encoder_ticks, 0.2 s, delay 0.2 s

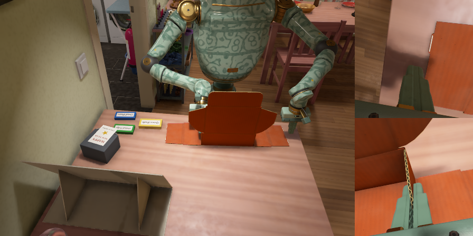R joints 37 45 -69 112 16 -82 105, 505 -220 46, 78 -9 -61, -11 -99 1, 2. L joints 76 27 -93 73 102 -94 64, 530 190 36, -2 9 -100, -22 -97 -8, 0. Torso joints 351. Base. Camera 1371 -395 826, -78 6 -63, 8 100 -1
2469,2555,1268,3319,2229,1120,3243,2,2918,2355,990,2878,3206,983,2781,0,351,0,0,2048

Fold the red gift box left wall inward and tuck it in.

2467,2551,1255,3298,2214,1146,3239,0,2894,2331,991,2830,3184,1008,2762,0,350,0,0,2048
